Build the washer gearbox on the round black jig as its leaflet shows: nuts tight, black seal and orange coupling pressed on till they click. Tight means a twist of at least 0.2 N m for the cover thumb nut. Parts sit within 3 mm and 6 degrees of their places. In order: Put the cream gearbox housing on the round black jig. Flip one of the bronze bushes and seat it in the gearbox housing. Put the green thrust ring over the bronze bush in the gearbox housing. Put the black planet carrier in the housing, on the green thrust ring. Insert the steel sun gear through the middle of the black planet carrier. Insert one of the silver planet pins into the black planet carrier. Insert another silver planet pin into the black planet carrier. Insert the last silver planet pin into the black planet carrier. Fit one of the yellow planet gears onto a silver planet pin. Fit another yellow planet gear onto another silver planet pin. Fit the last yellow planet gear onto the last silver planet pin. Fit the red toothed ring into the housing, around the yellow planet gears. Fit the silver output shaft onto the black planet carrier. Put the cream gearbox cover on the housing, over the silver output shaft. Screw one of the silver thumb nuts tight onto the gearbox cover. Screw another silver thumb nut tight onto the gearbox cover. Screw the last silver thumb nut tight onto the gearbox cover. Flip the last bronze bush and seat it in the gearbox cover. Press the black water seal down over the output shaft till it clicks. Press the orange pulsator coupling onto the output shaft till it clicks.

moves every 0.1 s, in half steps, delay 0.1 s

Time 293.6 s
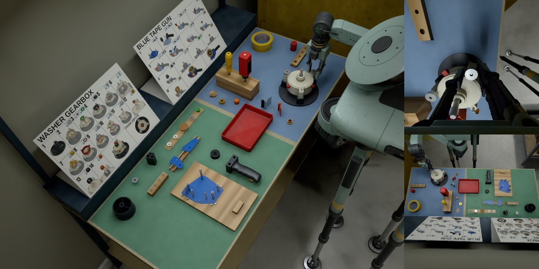C553 R590810558499600500585501448032e667776518

R500502500502380498500e500500500
R500500500500380500500e498496500
R500500500500380500500e498496500
R500500500502382500500e500504502
R500500500502384500500e500500500
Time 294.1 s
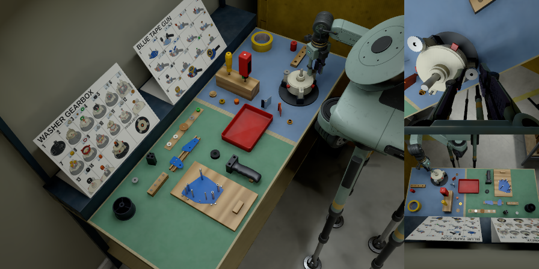C553 R590810558499600500585501552032e667775518

R500502500502380500500e500500500
R500502500500382500500e500496498
R500502500500382498500e500498500
R502502500502382498500e500498498
R500500500502380500500e502504500
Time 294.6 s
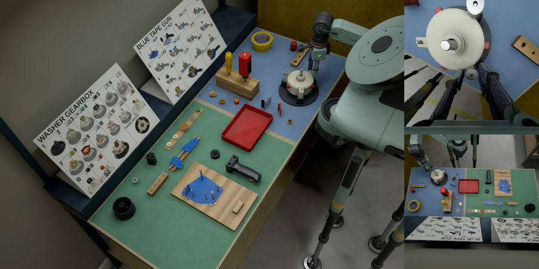C553 R590810558500600500493500600032e667775519

R500498500500382500500e500502502
R500500500500382500500e500500500
R500500500502380500500e500502500
R500502500502380500500e500502500
R500500500500380500500e500498500
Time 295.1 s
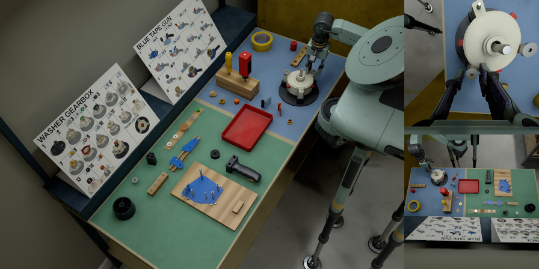C553 R590810558499600500408499539032e667776519

R500500498500382498500e498496500
R500500500502382500500e498498500
R500502500502384500500e498498500
R500502500500390500500e499510508
R500502500500430498500
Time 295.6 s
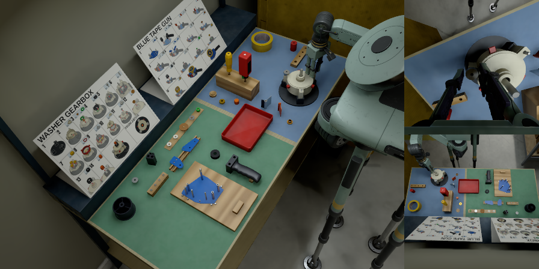C553 R590810558499600500423499437032e667775518

hold
R500502500500496500500
hold
R502500500500500500484
hold
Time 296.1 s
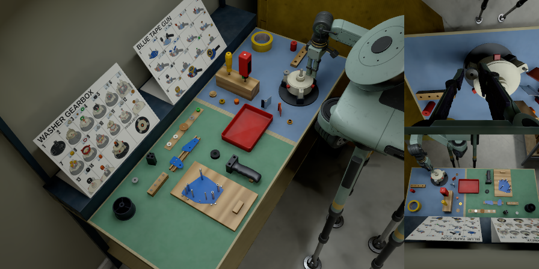C553 R590810558499600500438499421032e667778520

hold
hold
hold
hold
hold
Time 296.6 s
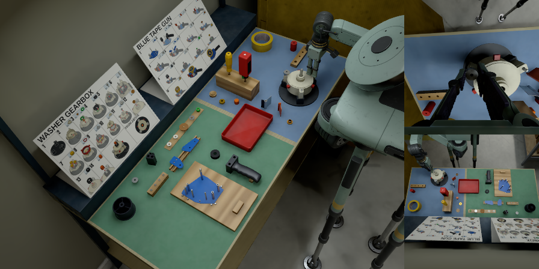C553 R590810558499600500438499421024e667778520

R500500500500500500490
R500500500500508500500
R500500500500546500500
R500500500500586500500e500480488
R500500500500606500500e500496498
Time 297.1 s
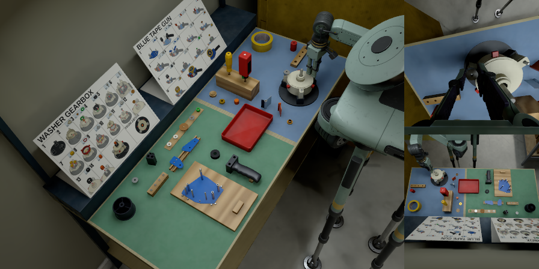C553 R590810558499600500422499437023e667776519

R500500500498610500500e499504504
R500500500498610500500e500500500
R500500500500610500500e500500500
R500500500500610500500e500500500
R500500500498610500500e500496498
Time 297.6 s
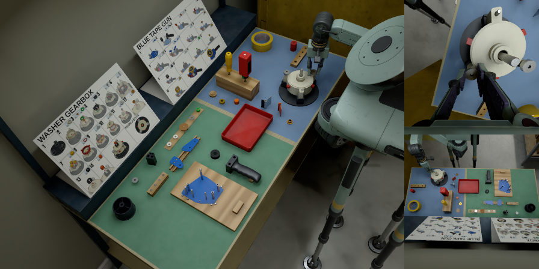C553 R590810558499600500405499532023e667775519

R502500500498610500500e498498500
R502500500498612500500e500504502
R502500500498608500500e498500502
R502500500498610500500e498496500
R502500500498610498500e498496502
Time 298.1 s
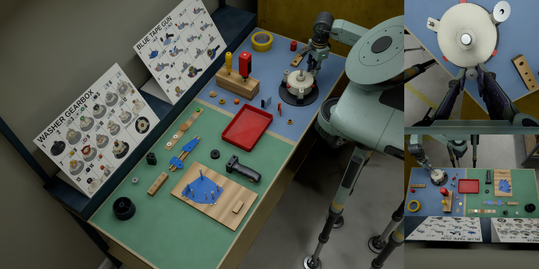C553 R590810558499600500478499598023e667775518

R502500500498610500500e498498502
R502500500498608500500e500502502
R500500500498606498500e500500502
R500500500498582498500e500498500
R500500500500556498500e500500502
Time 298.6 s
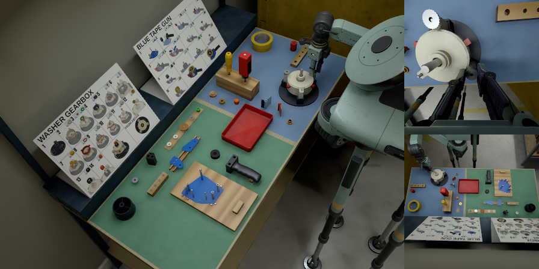C553 R590810558499600500568501573023e667776519

R500500498500540498500
R500500498500536500500e500504502
R500500498500538500500
R500500500500536498500
R500500500500536498500e498496502
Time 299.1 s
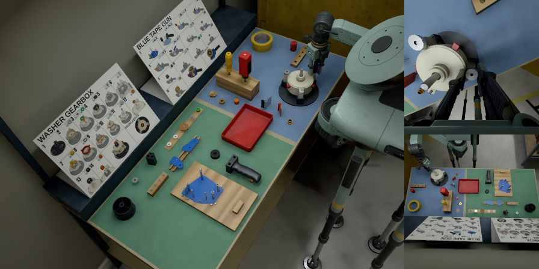C553 R590810558499600500590501543023e667776518

R500500498498536500500
R500500498498538500500e500502502
R500500498500538500500e500504502
R500500498500536500500e500504502
R500500498500542500500e498500502
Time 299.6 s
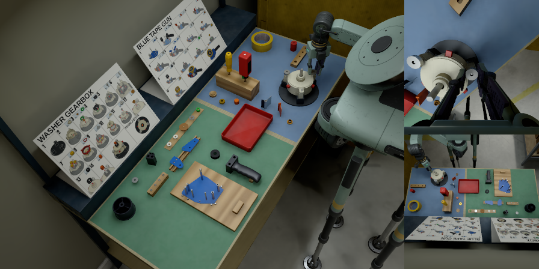C553 R590810558499600500599501510023e667775518

R500500498498566500500e500502502
R500500498498594500500e498496500
R500500498498608500500e498496500
R500500498498606500500e500502502
R500500500498582500500e498498502
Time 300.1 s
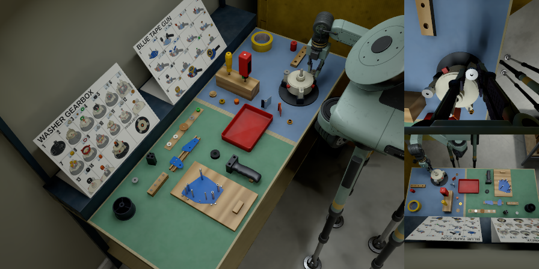C553 R590810558499600500581501441023e667775518

R500500500500472500500e500498498
hold
hold
hold
hold
R500500500500498500511
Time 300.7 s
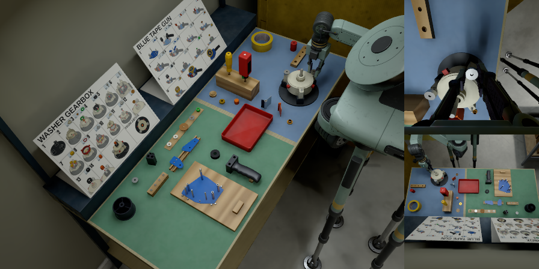C553 R590810558499600500582501443023e667775518

hold
hold
hold
R500500500
hold
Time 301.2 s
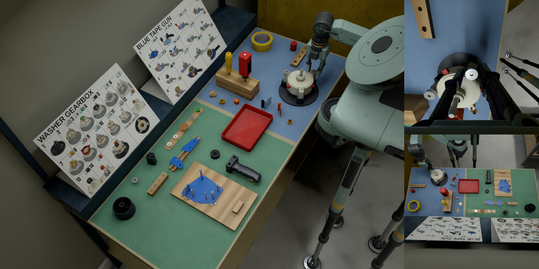C553 R590810558499600500582501443034e667775518

R500494500
R500480500
R501466492
R501460470e498496500
R502466452500500498500e504512503
R504482442e507530507
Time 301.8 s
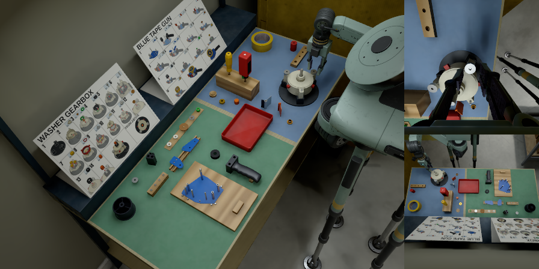C553 R590804556499600500582501443034e667774518

R504496444e507536509
R503502458e505526505
R502502474e505508497
hold
R498500498498500500500
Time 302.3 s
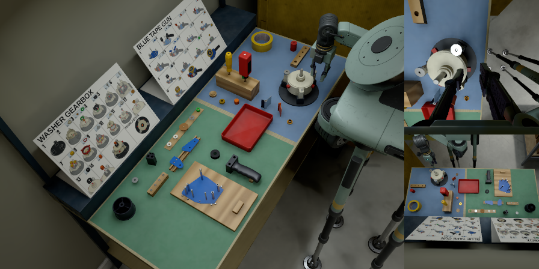C553 R591801544500600501583501444034e669780518

hold
hold
hold
Re495520519
Re494528525
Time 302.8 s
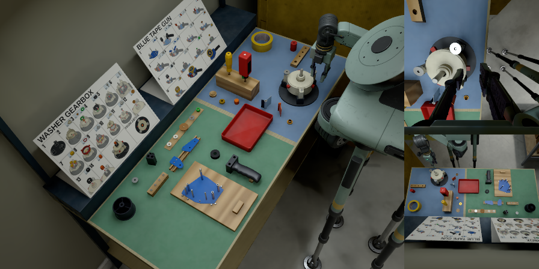C553 R591801543500600500583500443034e668779518

hold
hold
hold
B500502500
B500506500
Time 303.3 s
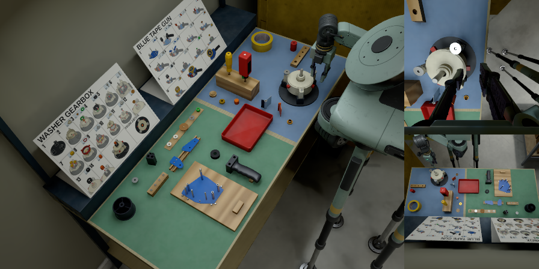C553 R591801543500600500583500444034e668783522

B500513500
B500520500
B500526500
B500530500
B500534500
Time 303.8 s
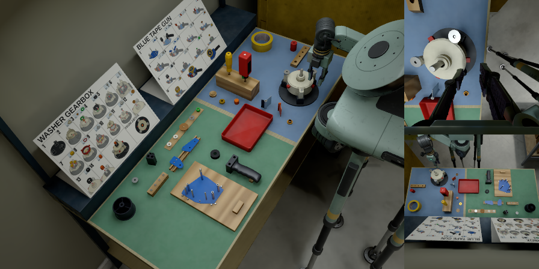C553 R586802537500600500583500444034e663783515

B500538500
B500540500
B500541500
B500541500
B500540500
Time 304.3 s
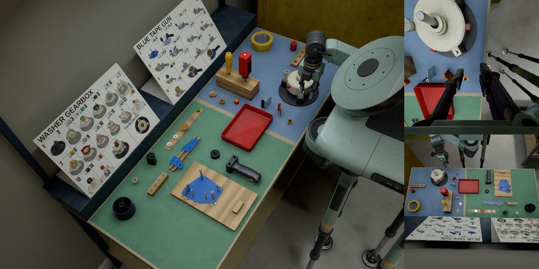C553 R575801520500600500583500444034e652783498

B500539500
B500535500
B500532500
B501527500
B501521500
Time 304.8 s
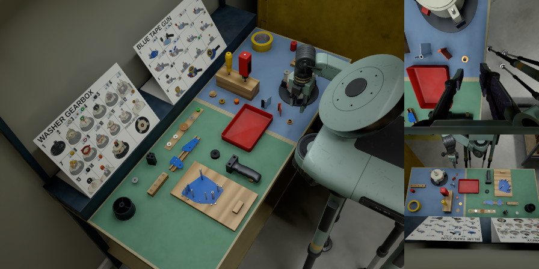C553 R564801503500600500583500444034e640783482

B500515500
B500509500
hold
hold
hold
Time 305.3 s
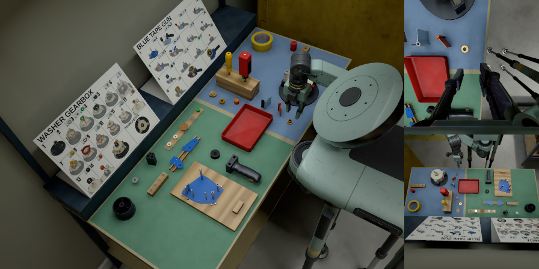C553 R559801497500600500583500444034e636783476

hold
hold
hold
R477500492500486500506e492470497
R450500483500472500500e483438495
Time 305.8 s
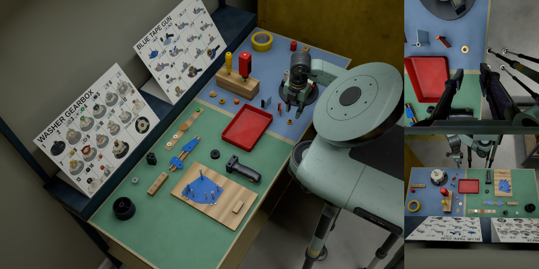C553 R559801498500600500583500444034e636783476

R419500474500456500500e464420508
R400502469500444500500e442440545
R386502464500436502500
R379502463500432502500
R377502461500430502500
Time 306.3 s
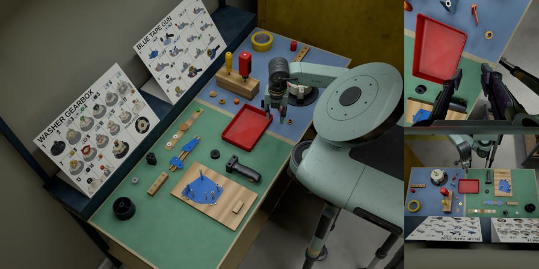C553 R537802491501600500598500483040e623767484

R379500461500432502500e373498590
R377500461500430502500e360504581
R379502461500432502500e360500561
R377502459500430502500
R375502460500430502500
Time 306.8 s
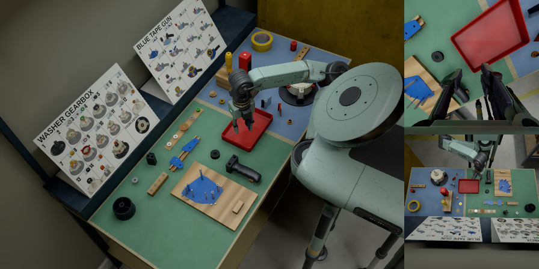C553 R505802480501600500589499545040e588764505

R373502460500430502500
R377502461500430502500
R375502460499430504500
R373502460499428504500
R377502461502430502500
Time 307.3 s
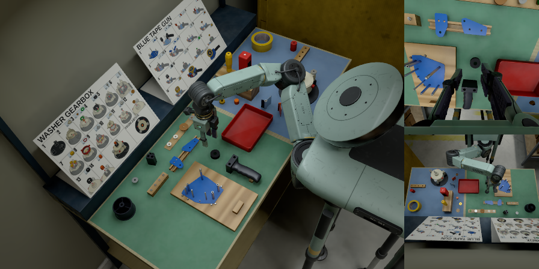C553 R472802469501600499544500590040e549765509

R375502460502430502500
R373510460500430502500
R377520461499432504500
R379530461499432504500
R381536461502432502500
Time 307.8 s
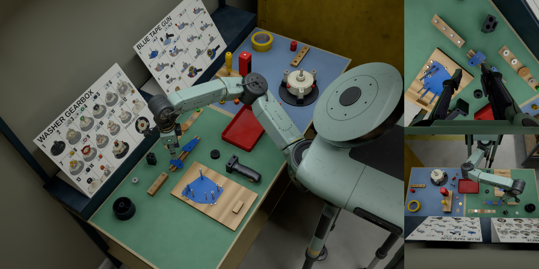C553 R439804459501600499481501598040e515770498

R381540463502432502500
R382538463501434504500
R392538465501440504500
R409534472502450502500
R440532482502466502500
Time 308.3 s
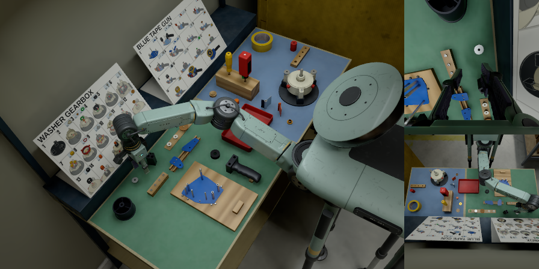C553 R408814449501600500428501569040e490777476

R469530491501482504500
R488520500
hold
R500500500500500500500
hold
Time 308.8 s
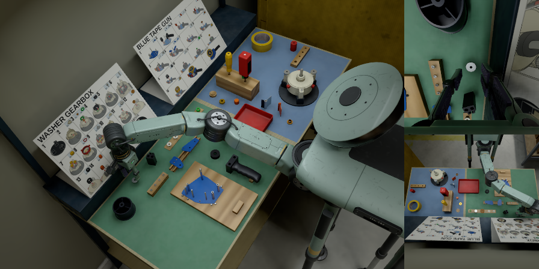C553 R399820446500600500417500556040e484780468

hold
hold
hold
R500512498
R500524498
R500534498
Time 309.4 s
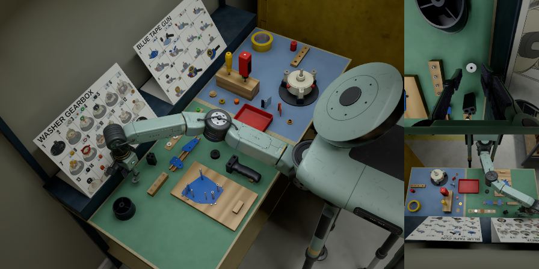C553 R399821446500600500417500556040e484781468

R500536500
R500532500
R500522500
R500510500
hold
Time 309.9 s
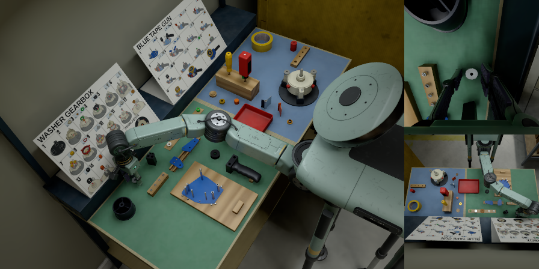C553 R399829446500600500417500556040e485785470

hold
R500500500500500500476
hold
hold
hold
hold
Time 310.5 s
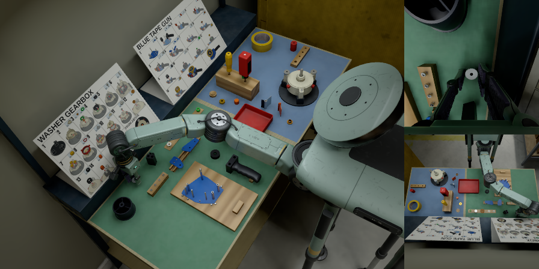C553 R399829446500600500417500556025e485785470

hold
hold
hold
R506490503500500500490
R515472509500498500500
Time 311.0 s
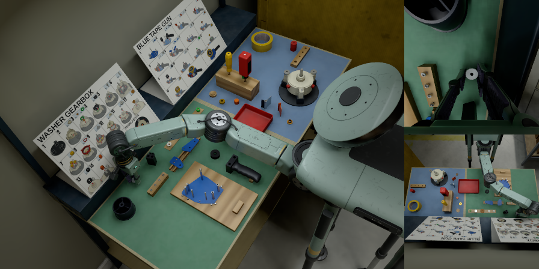C553 R399829446500600500417500556023e485785470

R533450518500496500500
R556434528500492500500
R576436540498490500500
R595450549498488498500
R602468554498488498500e585478582
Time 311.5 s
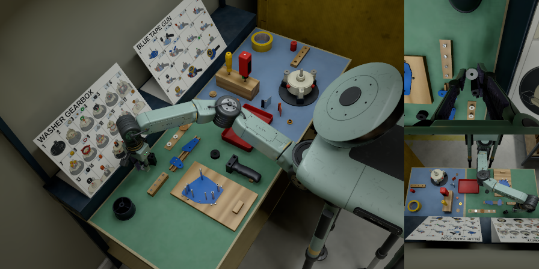C553 R413815453499600500414499551023e494778481

R608480557498486498500e596478579
R610488558498486498500e599486572
R612492558500486498500
R614492558501486496500
R610490556499486496500e608494547
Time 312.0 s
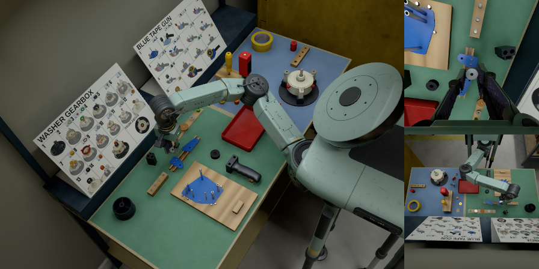C553 R443810468498600501408498539023e520774502

R608492555498486498500e616482536
R614492558498484498500e620490531
R614490558498484498500
R612492558500486498500e624496513
R612492558500486498500e626490501
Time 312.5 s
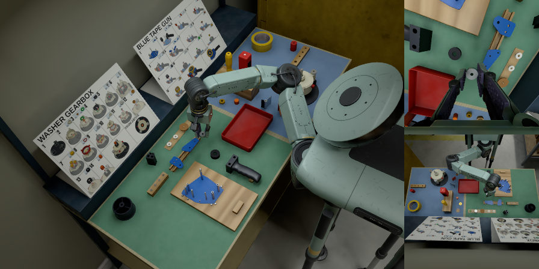C553 R472808483499600500404499527023e551773512

R612490558500486498500e627490492
R610492558498486498500e625494483
R610492558498486498500e618504478
R612492558500486498500e620500466
R612492558500486498500e616490453
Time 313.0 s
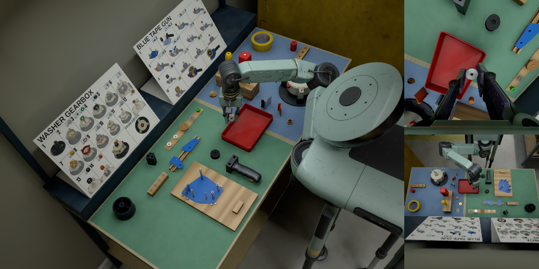C553 R502806499499600500401499514023e584772510

R612490558500484498500e609490446
R613490560500484498500e601496442
R610492558500486498500e589498440
R610492558500486500500e581488431
R610492558500486500500e570496437
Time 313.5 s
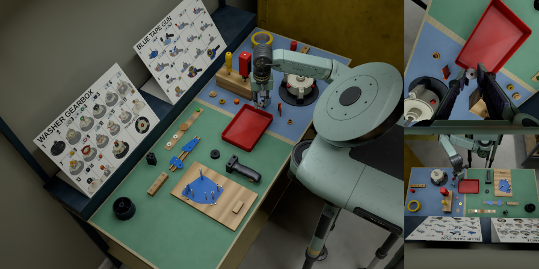C553 R531804514500600500400500500023e613771496

R610492558500486498500e560492437
R608492557500486498500e548498447
R610490556500486498500e541498450
R603492552500488498500e532492453
R591496548502488498500e524498466
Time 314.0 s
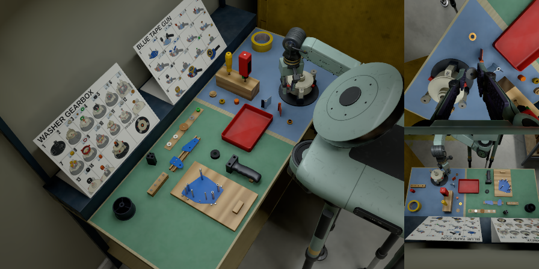C553 R561802529499600499401499487023e629771480

R569502536502492498500e517510483
R539514521500496498500e511516494
R515516509500498498500e507510497
R504510503
hold
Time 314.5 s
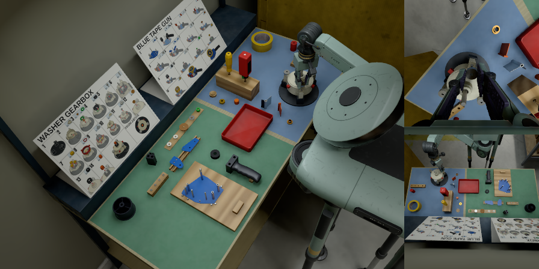C553 R574803536500600500402500482023e633772475

hold
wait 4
R500502500
R501506496
R501508494
R501508492
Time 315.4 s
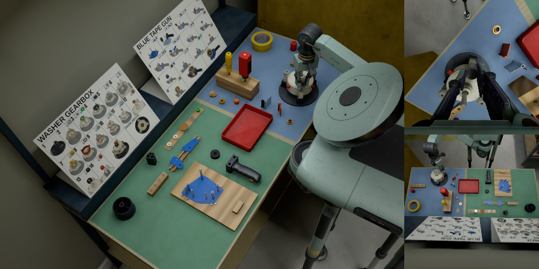C553 R574805535500600500402500482023e633773475

R501508494
R501510496
R500510500
R500510500
R500510500
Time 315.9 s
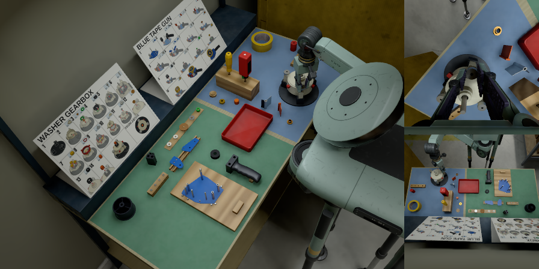C553 R574807535500600500402500482023e634774474

R500510500
R500508500
hold
R500500500
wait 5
R500500500500548500500
R500500500500598500500
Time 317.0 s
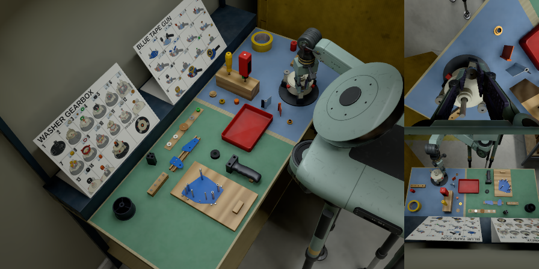C553 R574808534500600500402500482023e635775474

R502500500500618500500e498480489
R502500500500616500500e501496496
R502500500500620500500e502502498
R502500500500620500500e500500500
R502500500500618500500e500498498
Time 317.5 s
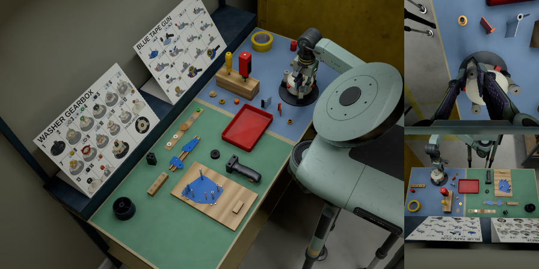C553 R574808534500600500432500574023e634771472

R502500500500620500500e500498498
R502500500500620500500e500502500
R502500500500618500500e502504500
R502500500500620500500e502504500
R502500500500620500500e500502502
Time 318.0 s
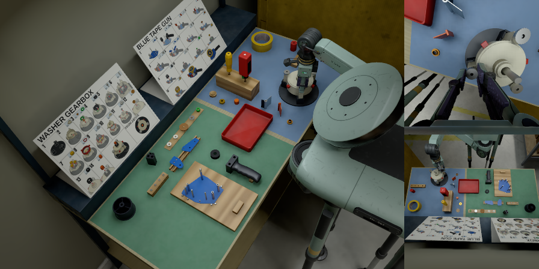C553 R573808535500600500534500594023e634771472

R502500498500618500500e500498498
R502500498500620500500e501496496
R502500498498622500500e500498498
R502500498498620500500e500502500
R502500498498618500500e502504500
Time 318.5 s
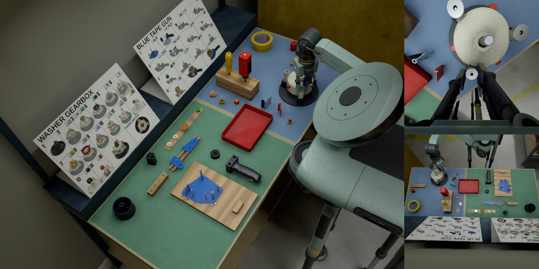C553 R574809535500600500599500511023e634771472

R502500498500620500500e502504500
R502500498500618500500e502504500
R502500498498618500500e500498498
R500500498500618500500e500498498
R500500498500620500500e500498498
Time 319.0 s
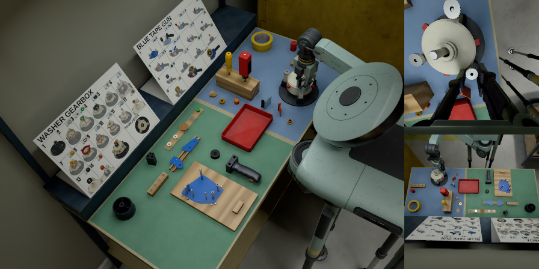C553 R574809535500600500555500417023e634771472

R500500498500618502500e500502500
R500500498500610502500e502506500
R500500500500570500500
hold
hold
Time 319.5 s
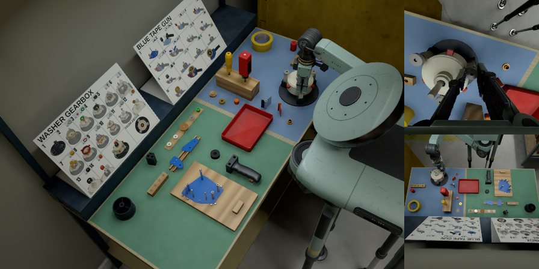C553 R574809535500600500463500407023e635771472

hold
R500500500500452500510e502506502
R500500500500404500509e501510504
R500500500500382500500e501510504
R500502500500384500500e502506502
